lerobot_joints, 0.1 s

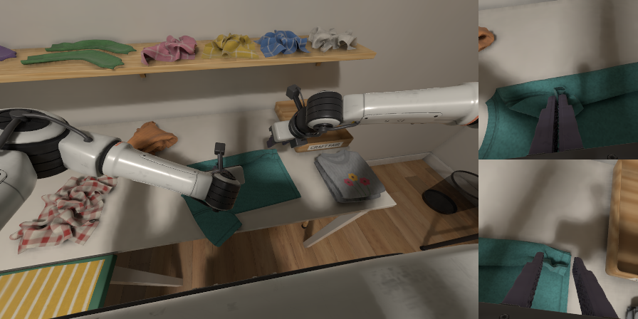R joints 99 53 -110 119 -123 63 -108, 527 -207 879, 53 4 -85, 8 -100 0, 45. L joints 86 8 -116 110 -147 88 -60, 491 14 813, 73 6 -68, 8 -100 0, 3. Torso joints 319. Base. Head -9 51. Camera 145 -12 1283, 62 -10 -78, -15 -99 0
{"right_j1.pos": 99.2, "right_j2.pos": 52.5, "right_j3.pos": -109.8, "right_j4.pos": 119.1, "right_j5.pos": -122.6, "right_j6.pos": 63.3, "right_j7.pos": -107.8, "right_grip.pos": 35, "left_j1.pos": 86.1, "left_j2.pos": 8.0, "left_j3.pos": -116.1, "left_j4.pos": 109.8, "left_j5.pos": -146.7, "left_j6.pos": 87.8, "left_j7.pos": -59.7, "left_grip.pos": 3, "t1.pos": 319.1, "forward.pos": 0.0, "left.pos": 0.0, "turn_left.pos": 0.0, "pan.pos": -8.8, "tilt.pos": 50.8}

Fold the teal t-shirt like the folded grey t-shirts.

{"right_j1.pos": 99.1, "right_j2.pos": 52.5, "right_j3.pos": -109.8, "right_j4.pos": 119.1, "right_j5.pos": -122.6, "right_j6.pos": 63.3, "right_j7.pos": -107.7, "right_grip.pos": 35, "left_j1.pos": 86.1, "left_j2.pos": 8.7, "left_j3.pos": -116.6, "left_j4.pos": 111.3, "left_j5.pos": -147.2, "left_j6.pos": 88.4, "left_j7.pos": -58.9, "left_grip.pos": 23, "t1.pos": 319.1, "forward.pos": -0.2, "left.pos": 0.0, "turn_left.pos": 0.0, "pan.pos": -8.8, "tilt.pos": 50.8}
